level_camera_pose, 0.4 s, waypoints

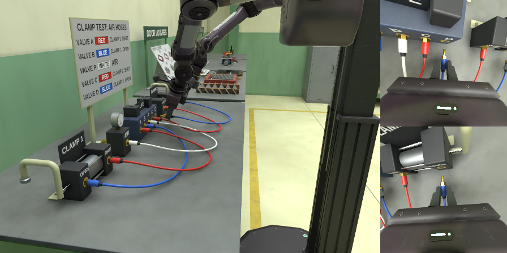R -39 335 1365, -38 91 -18, 18 27 95, 13. L -86 335 1124, -29 91 30, 18 -25 95, 14. Base. Camera 382, 0 32 95, 100 0 0
R490584591462591482518527595013 L479584531471591530518475595014 B500500500

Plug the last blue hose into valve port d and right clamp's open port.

R489584591462591482518527595001 L477584531471591530518475595000
